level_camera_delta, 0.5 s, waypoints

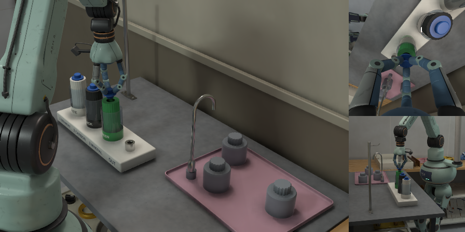R -191 622 1283, 3 100 -4, 62 2 79, 16, tips 0 -17 146, 12 7 145, -16 8 145. Base. Camera 1647, 0 49 87, 100 0 0

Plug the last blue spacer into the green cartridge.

R502509500500500500485t499518490i485490490m520485486 B500500500
